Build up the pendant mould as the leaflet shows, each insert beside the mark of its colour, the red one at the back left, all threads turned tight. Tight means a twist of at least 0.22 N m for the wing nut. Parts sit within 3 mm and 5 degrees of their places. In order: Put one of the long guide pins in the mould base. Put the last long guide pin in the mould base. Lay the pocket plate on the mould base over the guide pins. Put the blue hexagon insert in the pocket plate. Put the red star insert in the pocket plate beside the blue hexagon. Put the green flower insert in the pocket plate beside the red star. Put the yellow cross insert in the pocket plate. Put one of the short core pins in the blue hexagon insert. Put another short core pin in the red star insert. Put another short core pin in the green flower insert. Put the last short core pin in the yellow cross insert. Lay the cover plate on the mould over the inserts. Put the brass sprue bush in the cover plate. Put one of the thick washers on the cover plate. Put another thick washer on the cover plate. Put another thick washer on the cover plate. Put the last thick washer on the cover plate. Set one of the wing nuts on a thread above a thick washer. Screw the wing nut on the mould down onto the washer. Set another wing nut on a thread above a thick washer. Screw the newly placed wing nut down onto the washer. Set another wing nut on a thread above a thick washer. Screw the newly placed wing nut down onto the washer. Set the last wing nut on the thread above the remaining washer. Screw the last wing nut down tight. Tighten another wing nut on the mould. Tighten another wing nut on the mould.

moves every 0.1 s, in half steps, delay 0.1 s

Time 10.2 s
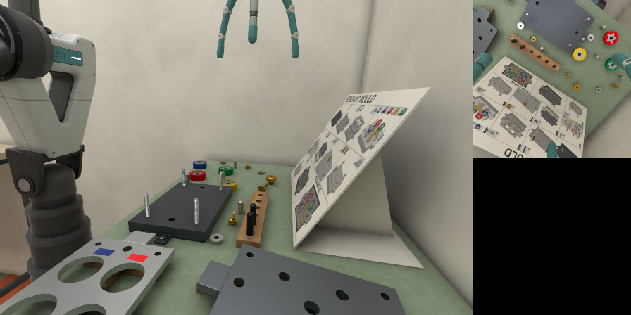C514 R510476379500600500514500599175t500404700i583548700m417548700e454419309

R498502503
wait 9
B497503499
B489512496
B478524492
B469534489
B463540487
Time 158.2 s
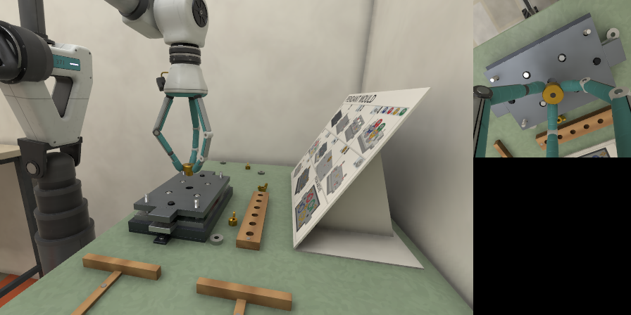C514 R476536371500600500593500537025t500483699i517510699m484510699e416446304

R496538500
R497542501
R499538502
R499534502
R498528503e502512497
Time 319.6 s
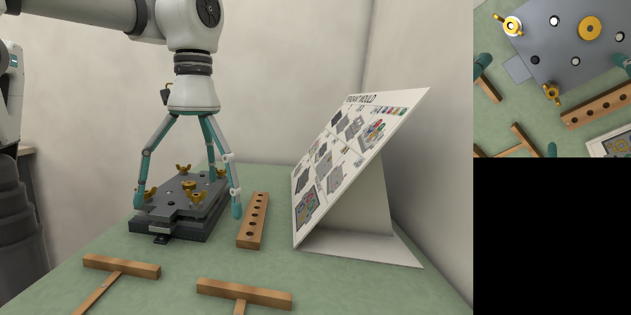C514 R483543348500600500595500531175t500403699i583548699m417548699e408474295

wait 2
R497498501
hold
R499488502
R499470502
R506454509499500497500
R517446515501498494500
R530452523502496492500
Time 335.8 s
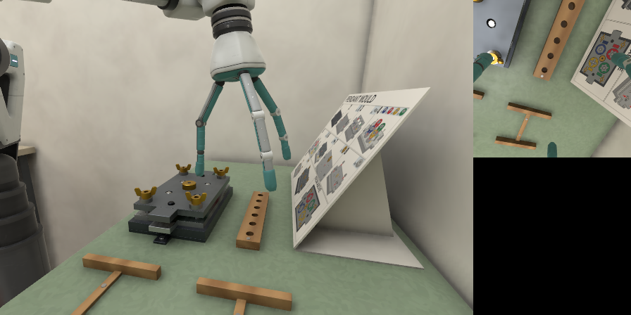C514 R505527343516599495595484474175t500404699i583548699m417548699e415472301

R416496526493402515500
R411500527495394516500
R409500526496392514500e468502476
R409502526499390513500e466500475
R409500526500392512500e465500476
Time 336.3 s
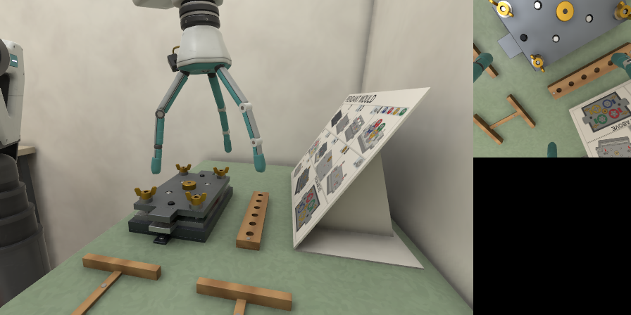C514 R488526349508600499589493546175t500404699i583548699m417548699e408472295

R410500529503392511500
R410500529504392509500
R410500529506390509500
R409502526507390507500
R411502527509390508500
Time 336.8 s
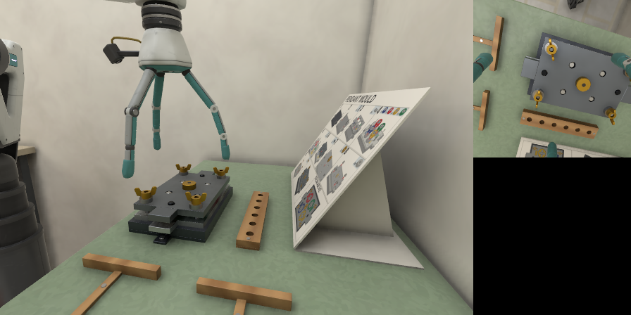C514 R468526355500600505529496596175t500404699i583548699m417548699e401473290

R411502527510390506500
R411500527514392504500
R409500526515392502500
R412506526516396500500
R433534522513420501500
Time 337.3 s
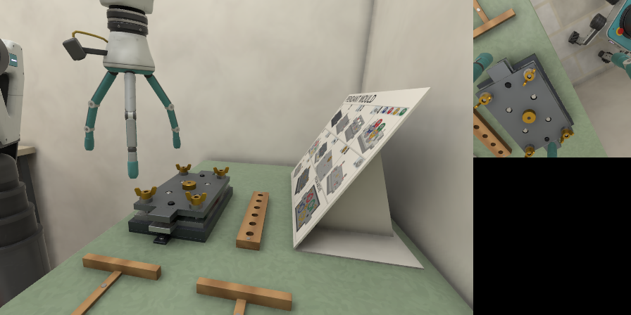C514 R449526360492599510451487586175t500404699i583548699m417548699e394474287

R458562514509448501500
R479572508
R488566504
R486542508
R480522514500500500500
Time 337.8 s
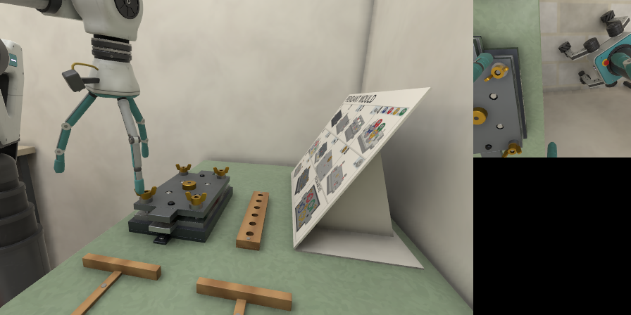C514 R441538363488599512427483567175t500404699i583548699m417548699e390475285

R473506521
R473500525
R478500531500504500500
R494500536500514500500
R521500550500536500500
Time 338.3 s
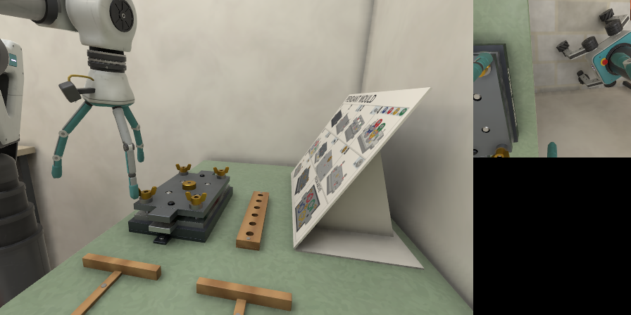C514 R437539367488599512428483568175t500402699i583548699m417548699e392475286

R547500564500556500500
R567500562500566500500t500503501
R575500553501568498500t500502501e553494528
R577500535501562498500e540492522
R579500525502556497500e530492516
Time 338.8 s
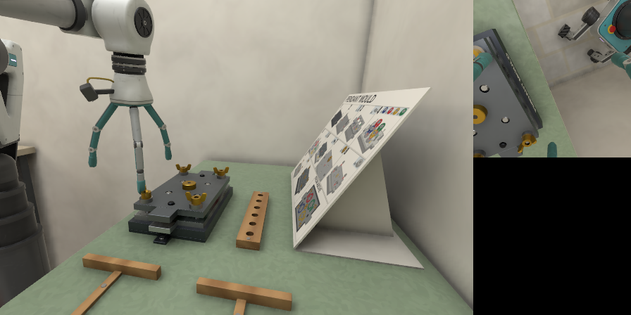C514 R447540378493599515464483592175t500403699i583548699m417548699e404474292

R582500512502548497500t500502501
R577500505503540495500
R561498500503522495500
hold
R532498498502490492500
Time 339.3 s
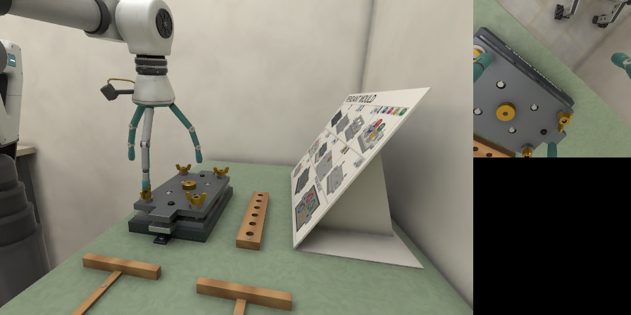C514 R458540381497599516503484599175t500404700i583548699m417548699e408474295

hold
hold
hold
R508500498
R494500499
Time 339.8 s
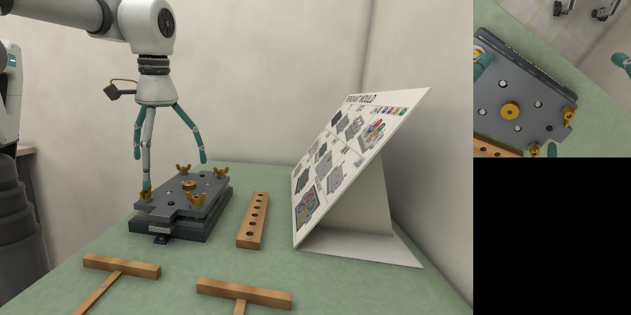C514 R459540381498599516506484599175t500404700i583548699m417548699e407474294

R480500495
R471498494
R471484494
R475468494t500499499
R483448497t500499499
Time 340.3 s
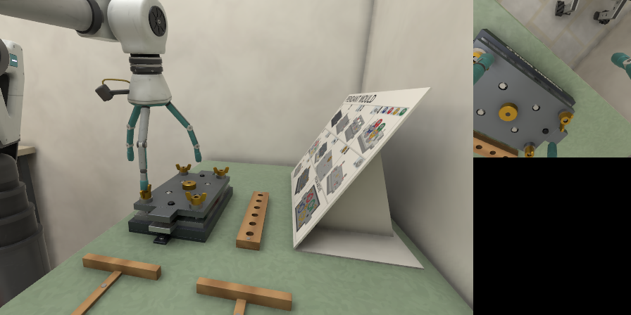C514 R456538379500599517498483599175t500405700i583548699m417548699e403474292

R491442499
R495456501t500499500
R496476502
hold
hold
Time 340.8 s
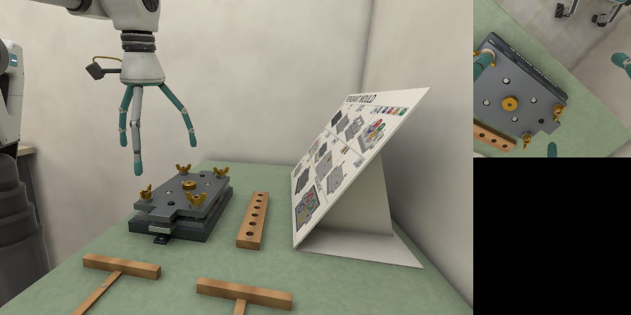C514 R454529379500599517496483598175t500404699i583548699m417548699e403473292

hold
R510488511500502500500
R524480522500506500500
R551480543500514500500
R573490561500520500500e571480553
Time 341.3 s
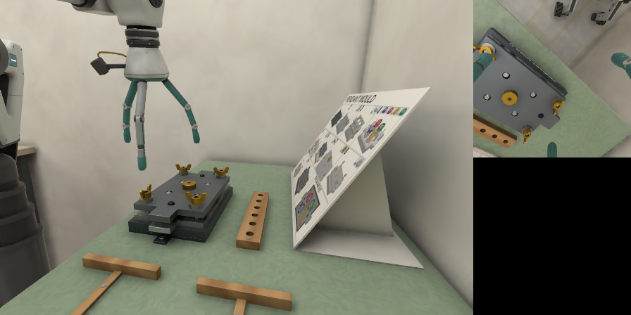C514 R458527382500598517499483598175t500404699i583548699m417548699e408472295

R591498574498526499500
R596500580498528499500
R598498581501528498500
R596500580501526498500
R596500580501526498500e568484584
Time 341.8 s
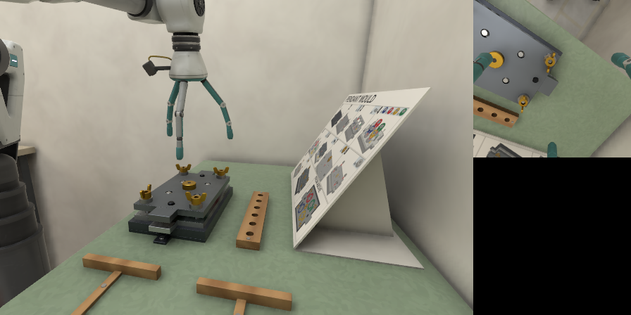C514 R479526398503599517518483597175t500404699i583548699m417548699e426468311

R596502580501528498500
R596502580499528497500
R592510575499526497500
R568534558501520498500
R540560534
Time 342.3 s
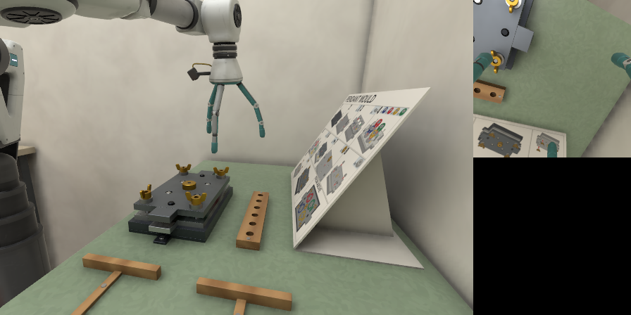C514 R499528415505599515536484592175t500404699i583548699m417548699e439466331

R513570513
R503562502e501522498
R506540494
R518518483499508497500
R545506464499548497500
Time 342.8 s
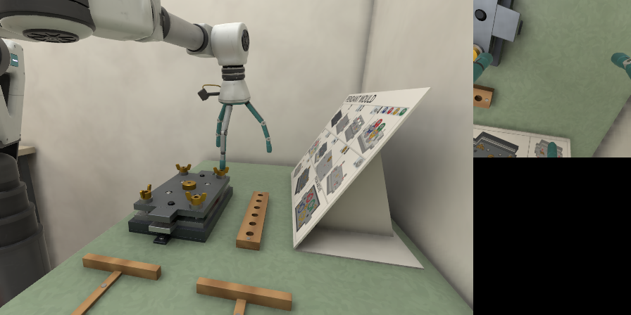C514 R503539415507599516539483590175t500404699i583548699m417548699e439470332

R569500448501588498500
R573500434501600498500e502498501
R558500428500590500500
R539498428498572499500
R528498428498558499500
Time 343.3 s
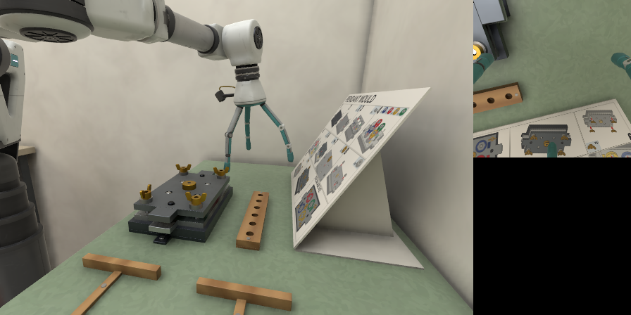C514 R516539403514598510585483550175t500406700i583548699m417548699e439470331

R520498425498552499500
R515500422497548498500t500497499
R510500434496532500500t500496498
Rt500495498
Rt500495498
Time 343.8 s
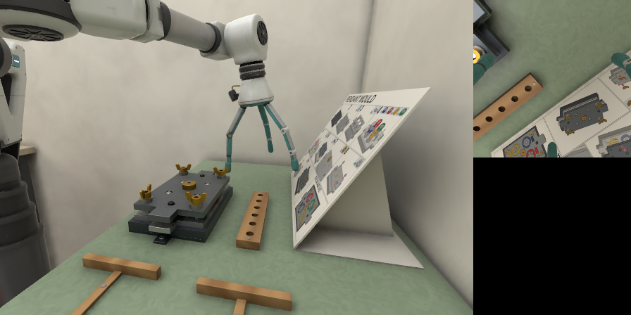C514 R519539394518598505597482515175t500406700i583548699m417548699e437471328

Rt500495498
hold
Rt500495498
R496500479
R495500492
R491502506t500494498
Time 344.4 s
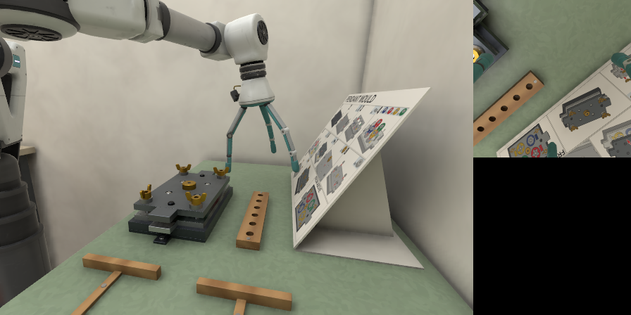C514 R520539394518598505597481513175t500405700i583548699m417548699e437471328

R486502519
R482492522e507490516
R480476521
R482454517t500496499
R485440512
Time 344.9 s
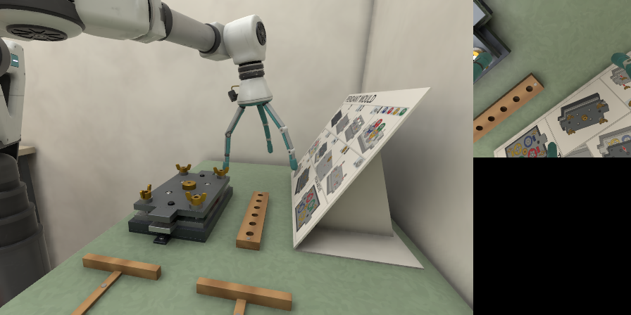C514 R518537396517598504597482518175t500402699i583548699m417548699e438469330

R490446508t500502501
R497464505t500504501
R496486502t500504501
hold
hold
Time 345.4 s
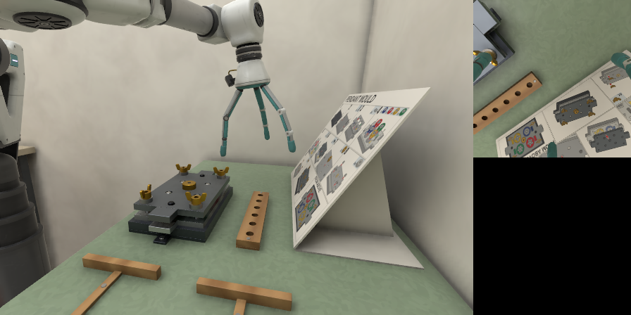C514 R517529398517599504596483521175t500403699i583548699m417548699e438466331

R497476501
R495450501
R485416498e494466499
R466398494499500502500e490458494
R434402485499500506500e480460476
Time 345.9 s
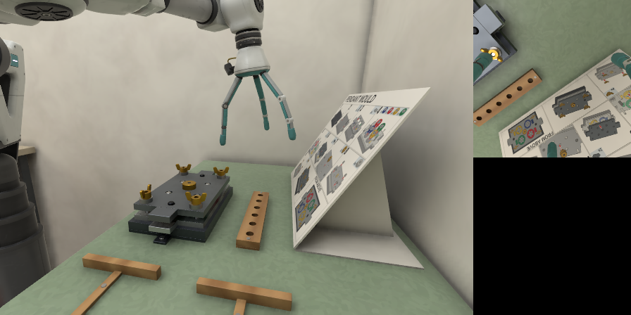C514 R515518397517599504596483521175t500403699i583548699m417548699e437461330

R405420479498500508500
R381452472498500511500
R370478467497500512500
R365494467496500514500
R364500466496500514500e453508436
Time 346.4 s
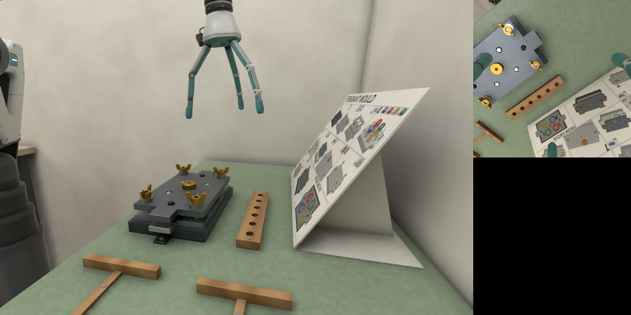C514 R491507391510599502597490521175t500403699i583548699m417548699e430459319

R364502469496500514500e454506441
R371502470498500515500e453510443
R394506475497500512500e462510455
R420508481498500511500
R452508490
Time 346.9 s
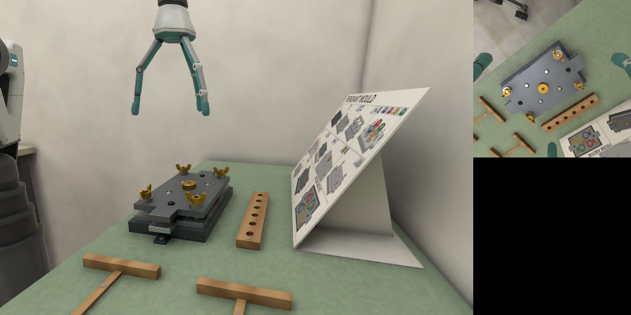C514 R466508384502600500598498521175t500403699i583548699m417548699e421460308

hold
hold
hold
hold
hold
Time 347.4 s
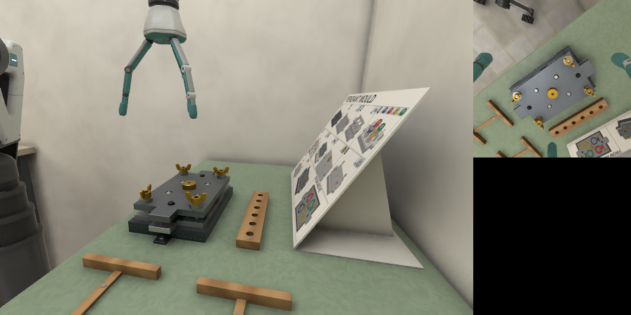C514 R463508384500600500598500521175t500403699i583548699m417548699e420460307

hold
hold
hold
hold
hold
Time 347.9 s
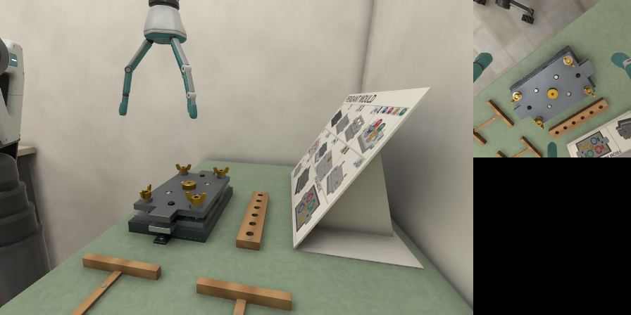C514 R463508384500600500598500521175t500403699i583548699m417548699e420460307

done
